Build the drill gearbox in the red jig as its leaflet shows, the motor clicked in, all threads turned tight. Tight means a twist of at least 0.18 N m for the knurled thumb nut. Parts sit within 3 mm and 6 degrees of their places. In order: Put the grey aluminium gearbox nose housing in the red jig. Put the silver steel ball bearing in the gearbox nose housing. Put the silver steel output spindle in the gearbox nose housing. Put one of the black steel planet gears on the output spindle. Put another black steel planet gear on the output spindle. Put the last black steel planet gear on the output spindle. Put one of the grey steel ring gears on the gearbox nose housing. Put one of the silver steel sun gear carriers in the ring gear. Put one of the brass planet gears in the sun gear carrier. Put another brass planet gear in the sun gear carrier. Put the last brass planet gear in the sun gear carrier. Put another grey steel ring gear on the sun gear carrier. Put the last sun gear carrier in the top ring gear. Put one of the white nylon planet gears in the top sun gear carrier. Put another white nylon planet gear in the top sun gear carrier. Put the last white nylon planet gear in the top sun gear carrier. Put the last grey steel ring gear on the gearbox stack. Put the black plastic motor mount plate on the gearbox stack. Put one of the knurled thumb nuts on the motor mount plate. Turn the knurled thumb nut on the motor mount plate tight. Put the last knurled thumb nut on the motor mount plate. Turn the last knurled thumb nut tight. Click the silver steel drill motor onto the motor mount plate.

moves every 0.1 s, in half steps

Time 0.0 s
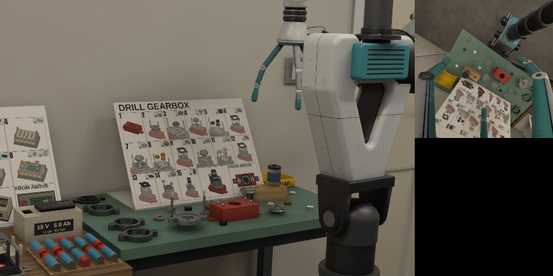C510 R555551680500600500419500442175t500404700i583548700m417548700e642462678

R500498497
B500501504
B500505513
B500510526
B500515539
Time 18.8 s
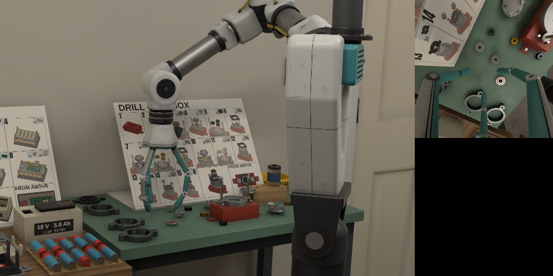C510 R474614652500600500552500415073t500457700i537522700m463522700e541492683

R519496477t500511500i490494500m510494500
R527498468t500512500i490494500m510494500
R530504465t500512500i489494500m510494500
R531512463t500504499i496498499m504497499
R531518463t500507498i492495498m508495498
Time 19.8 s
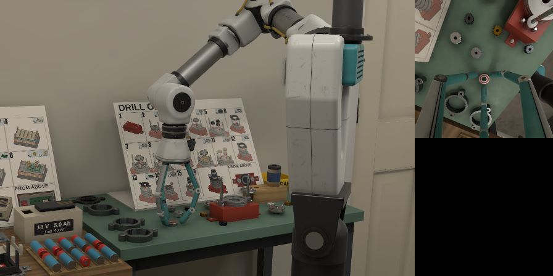C510 R482621642500600500552500415037t500475699i521512699m479513699e538492682

R501510496e491502498
R503506497
hold
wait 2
R501500499t500505500i497498500m504498500
R501498499
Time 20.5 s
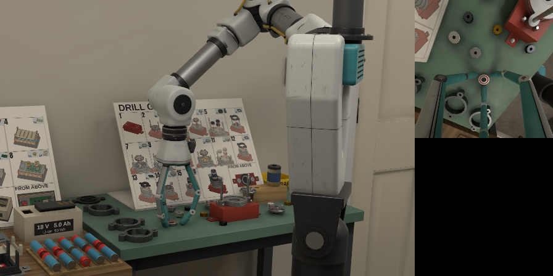C510 R482622642500600500552500415036t500475700i521512699m479512699e537492682

Rt500505500i496498500
Rt500503500i497498500m503498500
Rt500504499i496498499m504497499
R501498496t500506498i494496498m507496498
Rt500506498i494497498
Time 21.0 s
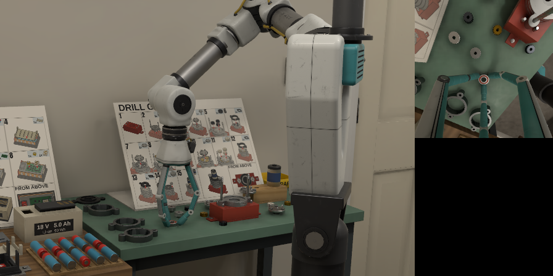C510 R483622642500600500552500415024t500482699i516509699m484509699e537492682

R500492497
R503470497
R507444501t500503500
R521416506
R536400514m506496498
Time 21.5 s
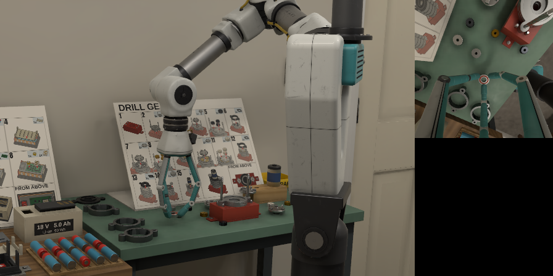C510 R483615642500600500552500415023t500482699i516509699m484509699e543489683

R556398522501500499500
R571406530
R576424532e649558521
R575440531e648590520
R569454528e635632516
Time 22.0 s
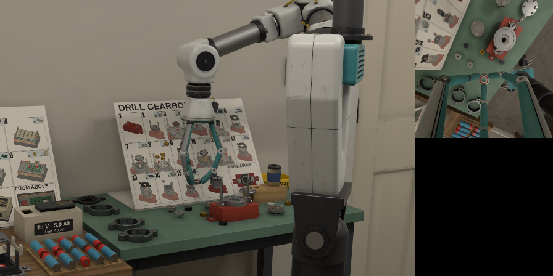C510 R497596649499600500552500415023t500482699i516509699m484509699e573495687

R556466522e604660509
R543476515501498499500e572696499
R536484511e546712485
R533486511501500499500e533678476
R536486514e529626472
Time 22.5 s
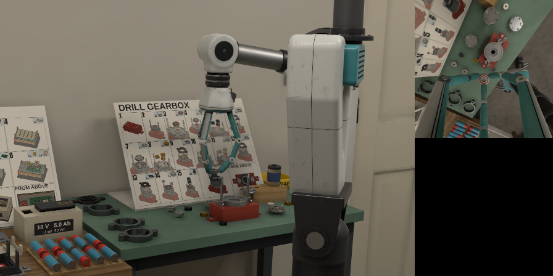C510 R507591653499600499553500415023t500482699i516509699m484509699e589533686

R542490517e534592469
R555506523e556584460
R560520526e570572453
R549532521e568538462
R529534510t500504499i495497499e547506478
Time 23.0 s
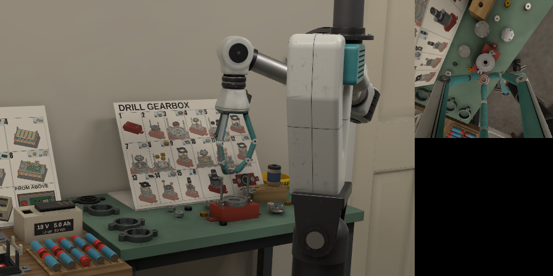C510 R518593658499600500552500415023t500482699i516509699m484509699e599549678

R509526502e529488492
R501516499e517488497
R500506497
Rm505497499
hold
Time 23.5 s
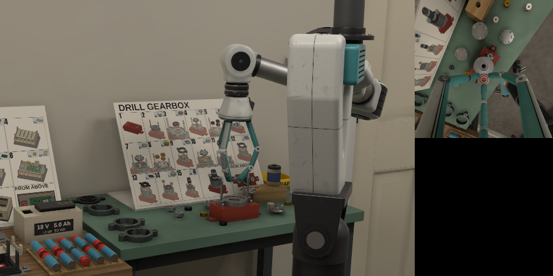C510 R519597659500600500552500415023t500482699i516509699m484509699e603546678

Ri496498499
R500498497t500503499m504498499
Rt500502499i497499499m503498499
Ri498499499m502498499
Ri497499499m503498499
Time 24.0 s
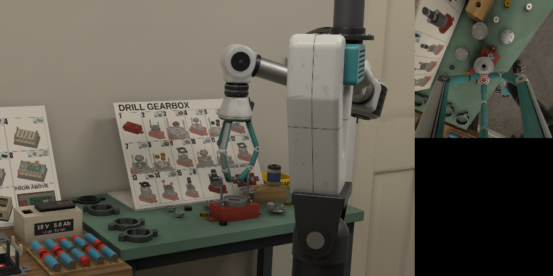C510 R519597659500600500552500415024t500482699i516510699m484509699e603546678

Rt500504499i495497499m505497498
Rm506497498
hold
Rt500504499i495497498
hold
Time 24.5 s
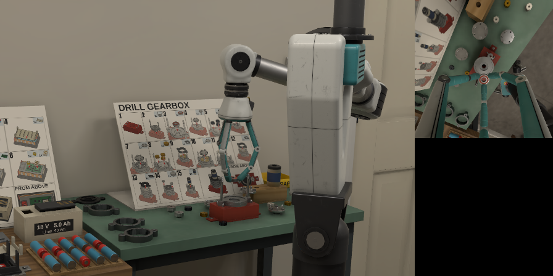C510 R519597659500600500552500415023t500483699i516509699m484509699e603546678

hold
R503510503e512502492
R507526510e525500488
R510542515500502500500e533508482
R513554515e535518477
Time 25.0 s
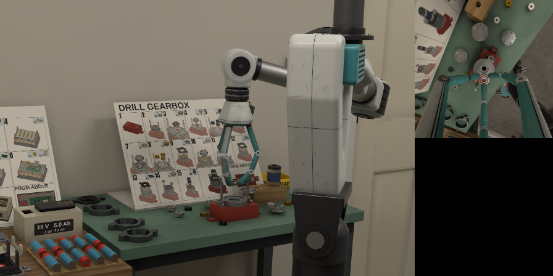C510 R520601661500600500552500415023t500483699i516509699m484509699e605546677

R510552512
R506542505
R501528501
R501516499501500501500
R500508497
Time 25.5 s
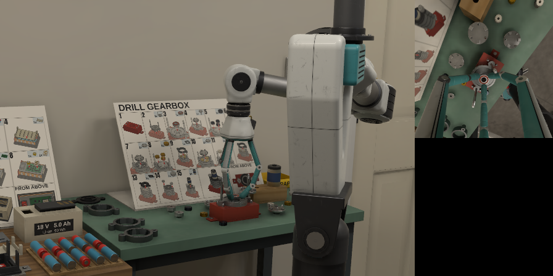C510 R521610663500600500552500414023t500483699i516509699m484509699e608548675

hold
hold
R500498497
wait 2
Rt500503499i496499499m504497499
Rt500501500i499500500m501499500
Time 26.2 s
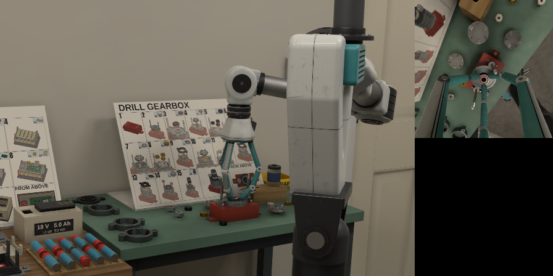C510 R521611663499600500552501414023t500483699i516510699m484509699e609549674

Rt500499500i501500500m499500500
Rt500498500i502500500m499501500
Rt500498500i502501500m498501500
Rm499501500
hold
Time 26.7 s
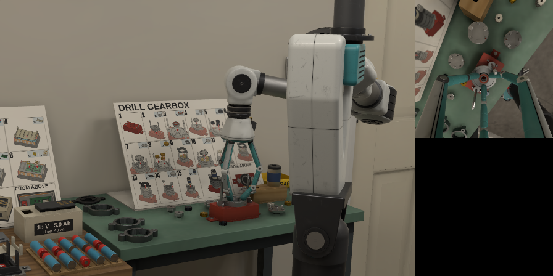C510 R521611663499600500552501414028t500480699i518511699m482510699e609549674

R501496501
R502496504
R503496506t500499500
R502498504t500498500m499500500
R502498504
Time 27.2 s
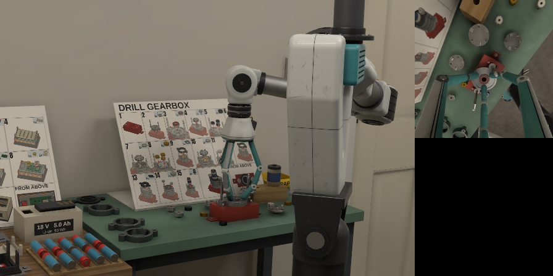C510 R521610664499600500552501414030t500479699i518511699m482511699e609549674

Ri501500500
hold
R501498499t500498501
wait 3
R501496499t500493501i503502500m496502500
Rt500486501i508505500m491505500
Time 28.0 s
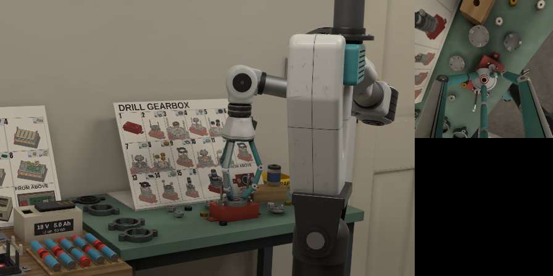C510 R522610664499600500552501414033t500478699i520511699m479512699e609549674

Rt500479500i511507500m489507500
R499496499t500480500i511507500m492505500
R499496499t500495500i509505501
R500490497t500504500i504502500m497501500
R500466497t500507500i500499500
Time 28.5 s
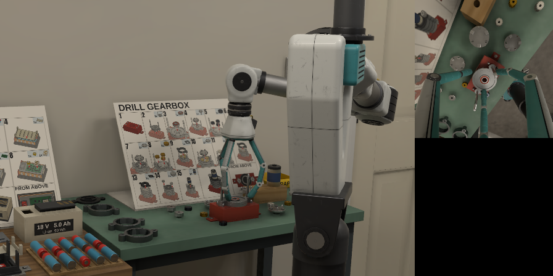C510 R522609664499600500552501414062t500462700i533519699m469518699e609549674

R501438499i498499500
R503406503e492464514
R508396512e498460514
R520432546500498500500
R534482581499496499500
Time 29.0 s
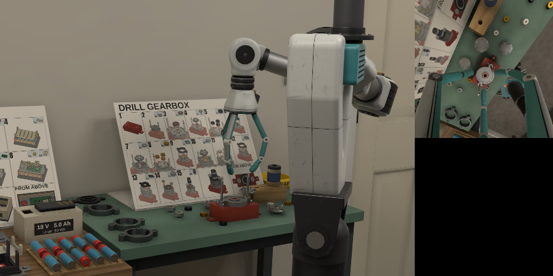C510 R523593669499600500552501415059t500465699i531518699m469518699e608544676

R545520604499494499500
R548534607501494499500
R537538581
R522538547
R509532519501498499500
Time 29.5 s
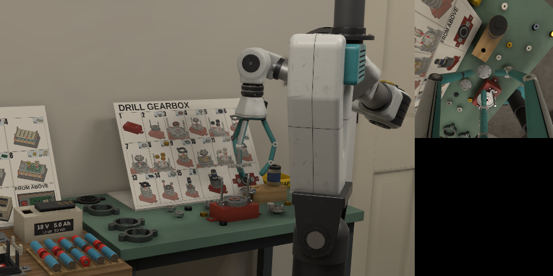C510 R531601687500600500555500416059t500465699i531518699m469518699e615550670

R502522504
hold
R500502497
hold
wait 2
R500506497501506501500
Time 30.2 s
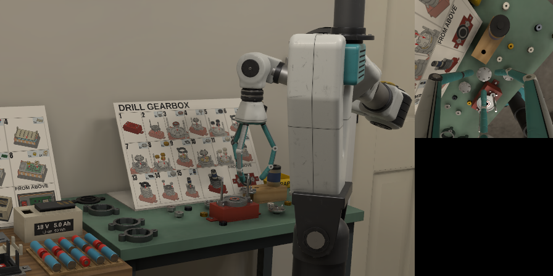C510 R531603688500600500555500417059t500465699i531518699m469518699e616551669

R501516499501512501500
R503528497500516500500
R503536497500516500500
R500536497500512500500
R500530497e505502494
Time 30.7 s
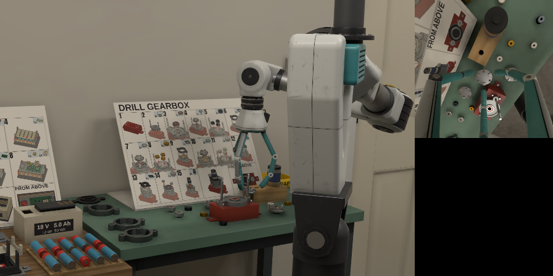C510 R531609688500600500547500412059t500465699i531518699m469518699e617553668

R500522497
R501514499
hold
hold
hold
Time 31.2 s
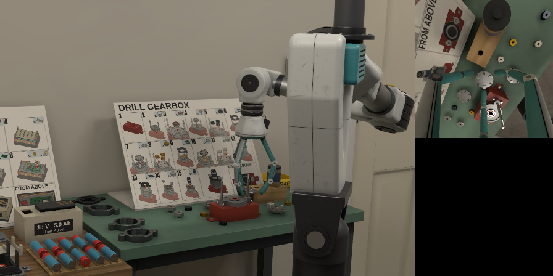C510 R531613688500600500546500411059t500465699i531518699m469518699e617553667

hold
Rt500505500i496497500m504498500
hold
Rt500505500i496498500m504498500
Rt500505500i496498500m504498500
Ri496498500m504498500
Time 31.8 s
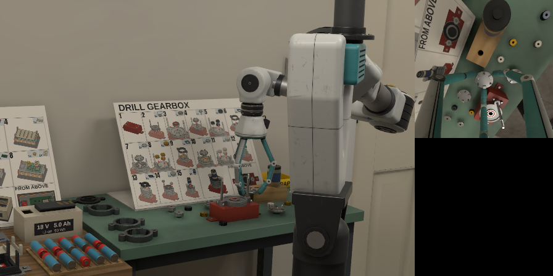C510 R531613688500600500546500411045t500472699i526515699m474515699e617553667

Rt500501500i499499500m501500500
Rt500505499i494497499m506497499
Rt500509498i489494497m511494497
Rt500511497i486492496m514492496
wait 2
R500496497
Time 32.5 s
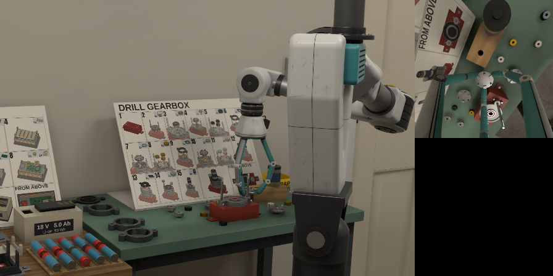C510 R531613688500600500546500411041t500475699i524514699m476514699e617553667

R500478497i486492496
R500450494500498500500
R498416490500492500500
R495388479500482500500
R493384469500470500500e488452527
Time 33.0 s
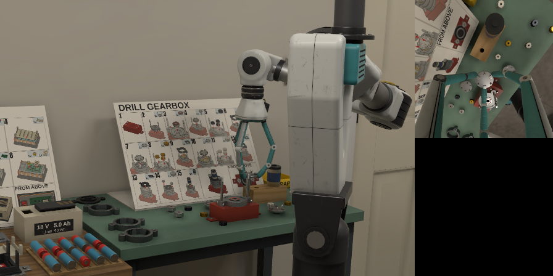C510 R531599686499600500552500414041t500475699i524514699m476514699e616550669

R491402462501460499500e488448527
R491428456501454499500e488456522
R488448454500452500500
R488462454499452499500
R490470455499454499500
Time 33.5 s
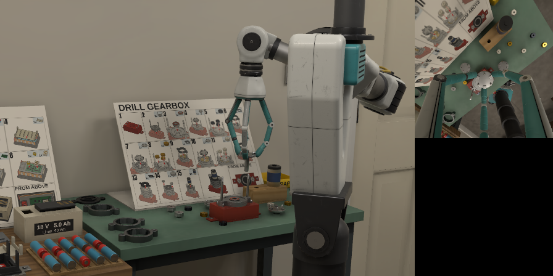C510 R528585677500600501577500437041t500475699i524514699m476514699e613542674

R490474455500454500500
R490476455500452500500
R490474455500452500500
R490474455500452500500t500508498i487491496m514493496
R488478454499454501500
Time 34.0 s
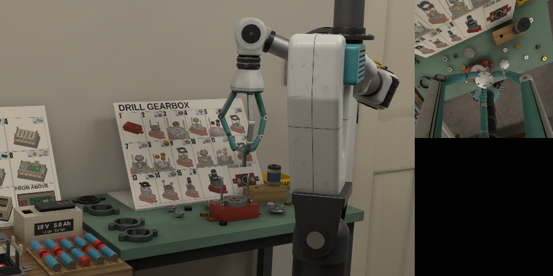C510 R526580668500600501595501467041t500475699i524514699m476514699e609539677

R490484455497454500500
R490498455499454499500
R490514458500456500500
R491532462500464500500i485493496e507498498
R496544475499476501500
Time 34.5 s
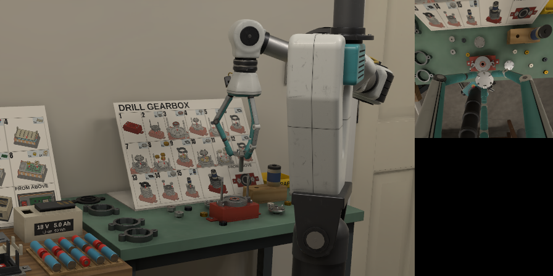C510 R524583660500600500600500498041t500475699i524514699m477514699e606536679

R499542486
R500532494
R500518497500498500500e508520491
Re508514494
hold
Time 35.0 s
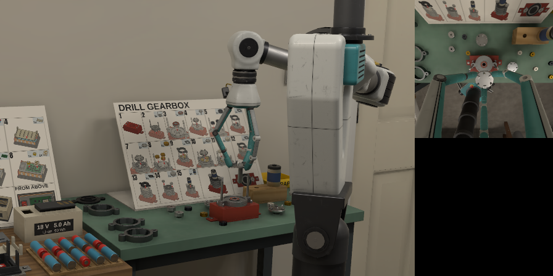C510 R524589659500600500600500502041t500475699i524514699m477514699e607538678

hold
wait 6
R499506499507500504500
R496514502514502508500
R494528503522504512500
R493536505525504515500
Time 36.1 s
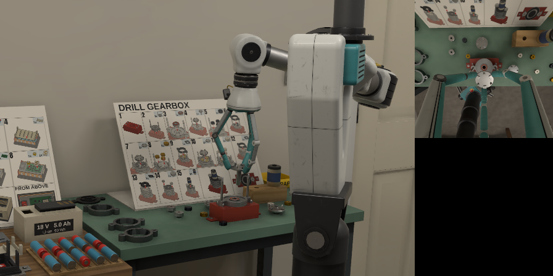C510 R523592660496600506600504501041t500475699i524514699m477514699e609539677

R494540503519502512500
R496538502
R497530500504500504500
R499520499
R500512497
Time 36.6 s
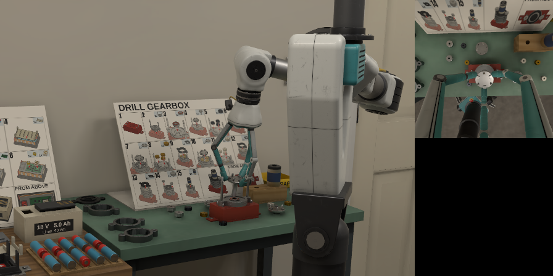C510 R521599662491598515600509501041t500475699i524514699m477514699e612542674

R501506496
R503504494
hold
R504500493
R502498491
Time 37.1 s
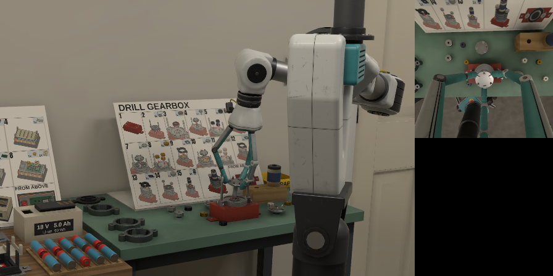C510 R522601661490598515600510501041t500475699i524514699m477514699e613543674

R502498491
R501498493499500499500
R499496499494500495500
R496496504488500492500
R493496510483500489500
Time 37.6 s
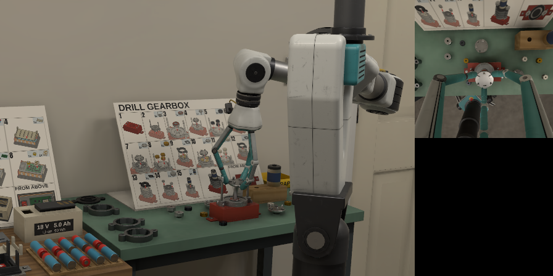C510 R522601661493599512600507501041t500475699i524514699m477514699e612542675

R493496510481500488500
R492496509483500489500
R493498507487500493500
R496500504
R499500501
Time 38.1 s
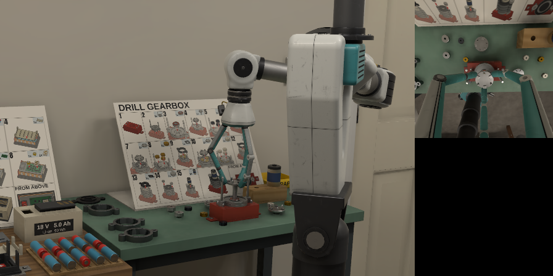C510 R521601663499600500600501500041t500475699i524514699m477514699e608539677

R499500499500500500500
R499498499
hold
hold
hold
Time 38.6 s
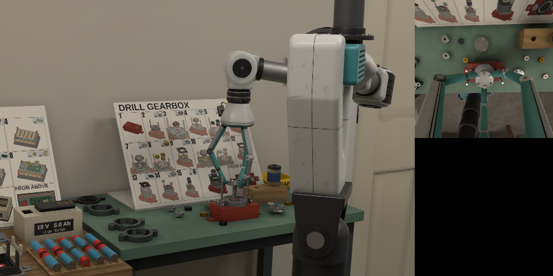C510 R521601663500600500600500500041t500475699i524514699m477514699e608539678

R500516497
R500532497
R501544496
R501542496
R500528497
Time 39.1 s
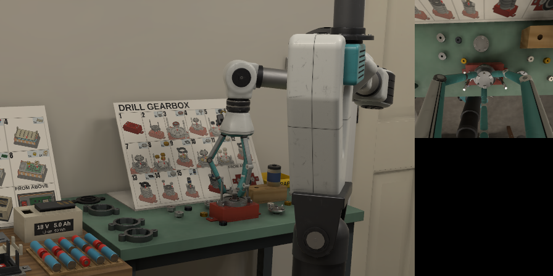C510 R521608663500600500600500500041t500475699i524514699m477514699e608540677

hold
R501502499
hold
hold
Rt500506499i489494497m510495498
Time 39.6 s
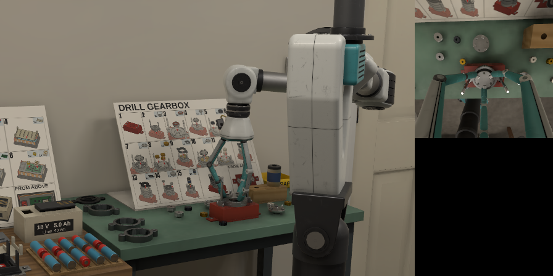C510 R521610663499600500600501500041t500475699i524514699m477514699e608540677

Rt500502499i496498499m503498499
Rt500499500i501500500m499500500
Rt500499500i501501500m499501500
Rt500499500i502501500m499501500
Rt500498500i503502500m498502500
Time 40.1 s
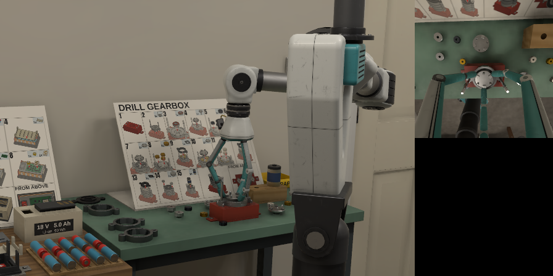C510 R521610663500600500600500500044t500473699i525514699m475515699e608540677

Rt500496500i504503500m496502500
Rt500497500i504503500m497502500
Ri504502500
Rm499501500
Ri501500500
R500496497i499499500
